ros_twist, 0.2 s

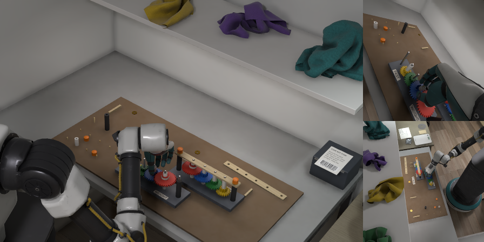R 479 -324 83, 0 0 -100, 100 5 0, 21, tips 15 29 124, 21 65 126, 4 66 126, -13 64 121, -28 66 109. Base. Camera -853 -563 1263, 80 10 -60, 16 -99 5

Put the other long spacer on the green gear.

twist: {linear: {x: 0.000, y: 0.000, z: 0.000}, angular: {x: 0.00, y: 0.00, z: 0.00}}
gripper: {position: 0.021}
thumb: {thumb_x: 0.000, thumb_y: 0.000, thumb_z: 0.000}
index: {index_x: 0.000, index_y: 0.000, index_z: 0.000}
middle: {middle_x: 0.000, middle_y: -0.006, middle_z: 0.000}
ring: {ring_x: 0.000, ring_y: 0.000, ring_z: 0.000}
little: {little_x: 0.005, little_y: -0.001, little_z: 0.000}
cmd_vel: {linear: {x: 0.000, y: 0.000}, angular: {z: 0.00}}
